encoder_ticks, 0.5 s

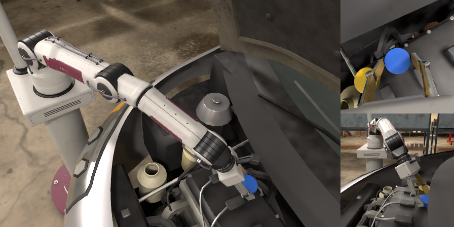R joints 70 78 27 28 52 -55, 406 -756 407, 49 -26 -83, -47 -88 0, 79. Camera -57 -956 1229, 39 54 -75, 83 -55 3
2844,2931,2354,2368,2645,1425,79

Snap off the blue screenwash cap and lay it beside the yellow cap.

2851,2862,2451,2383,2623,1400,84
